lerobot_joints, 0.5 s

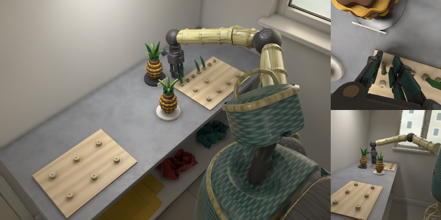R joints 114 47 49 78 -65 -80 17, 832 -438 851, -14 0 -99, 8 -100 -1, 26. Torso joints 531. Base. Camera -132 499 1997, 51 -45 -73, -66 -75 -1
{"j1.pos": 114.3, "j2.pos": 46.5, "j3.pos": 49.3, "j4.pos": 78.0, "j5.pos": -65.2, "j6.pos": -80.1, "j7.pos": 16.8, "grip.pos": 23, "t1.pos": 531.4, "forward.pos": 0.0, "left.pos": 0.0, "turn_left.pos": 0.0}

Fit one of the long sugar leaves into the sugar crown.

{"j1.pos": 114.2, "j2.pos": 46.5, "j3.pos": 49.3, "j4.pos": 77.9, "j5.pos": -65.2, "j6.pos": -80.1, "j7.pos": 16.8, "grip.pos": 6, "t1.pos": 531.4, "forward.pos": 0.0, "left.pos": 0.0, "turn_left.pos": 0.0}
